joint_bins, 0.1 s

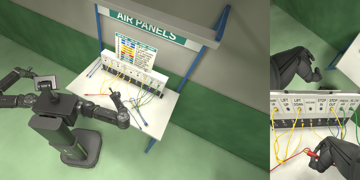R joints 55 117 -73 144 60 -40 108, 345 -363 1005, 25 53 -81, 65 -71 -27, 4, tips 15 25 91, 15 47 93, 5 38 52, -9 36 46, -19 35 43. L joints 106 104 -99 127 85 -69 84, 390 370 1048, 10 -61 -78, -65 -64 42, 14, tips 14 -21 90, 14 -58 91, 5 -37 62, -8 -34 56, -18 -33 50. Torso joints 740. Base. Camera -429 -527 2212, 58 -2 -81, 10 -99 10

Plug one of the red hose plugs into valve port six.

128 129 127 127 129 131 126 0 128 128 128 128 128 128 128 128 128 128 128 128 128 128 128 128 128 129 130 127 127 130 44 128 128 128 128 128 128 128 128 128 128 128 128 128 128 128 128 128 128 128
